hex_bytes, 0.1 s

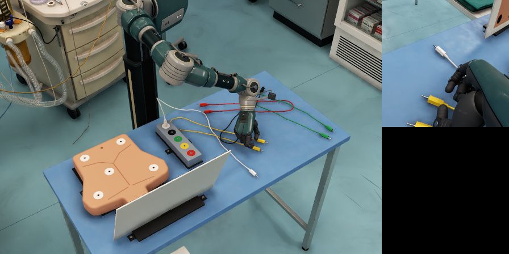R 235 1312 1274, 33 94 -11, -45 5 -89, 11, tips 18 28 107, 18 65 107, 6 44 74, -10 40 66, -22 39 59. Base. Camera 1340, -1 69 72, 100 1 0

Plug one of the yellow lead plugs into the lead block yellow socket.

7F582C86280D8147F4E02800800800800800800800800800800800800800800800800800800
